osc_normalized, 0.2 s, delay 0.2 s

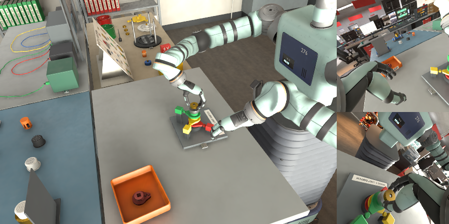R 476 -42 128, 0 1 -100, -83 56 1, 26, tips 13 20 104, 20 59 105, 5 59 105. L 463 186 190, 3 -39 -92, -100 -9 0, 48, tips 13 -8 105, 20 -70 106, 5 -70 106. Base. Camera 736 682 754, -16 -74 -65, -96 27 -7

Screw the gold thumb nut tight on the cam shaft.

[0.004, -0.006, -0.004, 0.001, -0.001, -0.661, 0.82, 0.009, 0.089, -0.056, -0.006, -0.045, -0.019, 0.000, -0.040, -0.025, 0.000, -0.002, 0.000, 0.000, 0.000, 0.000, -0.20, 0.000, 0.000, 0.000, 0.000, 0.000, 0.000, 0.000, 0.000, 0.000, 0.000, 0.000, 0.000]
